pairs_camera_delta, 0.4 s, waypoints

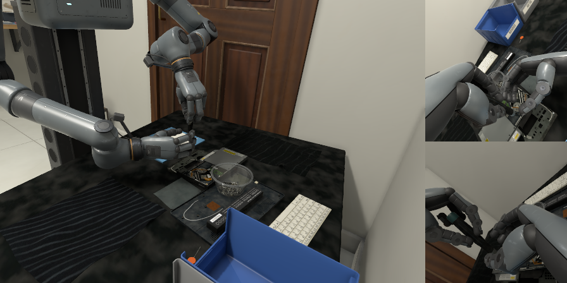R -84 -23 769, 53 -34 78, 85 28 -45, 30, tips 17 24 123, 26 70 125, 6 70 125, -15 70 121. L -69 -71 763, -2 85 53, -56 -45 70, 7, tips 16 -34 123, 24 -57 124, 6 -59 124, -14 -43 56. Base. Camera 960, 7 -90 -44

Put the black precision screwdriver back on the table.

R: position x=+7 y=-5 z=+9 rotation rx=+2.1 ry=+0.8 rz=-1.2 grip=-8 thumb thumb_x=+0 thumb_y=+5 thumb_z=+0 index index_x=+0 index_y=-5 index_z=+0 middle middle_x=+0 middle_y=-6 middle_z=+0 ring ring_x=+0 ring_y=-5 ring_z=+0 | L: position x=+0 y=+0 z=+0 grip=-7 thumb thumb_x=+5 thumb_y=-35 thumb_z=-17 index index_x=-1 index_y=+16 index_z=-7 middle middle_x=+0 middle_y=+21 middle_z=-12 ring ring_x=+0 ring_y=+0 ring_z=+0 | base forward=+0 left=+0 turn_left=+0.0
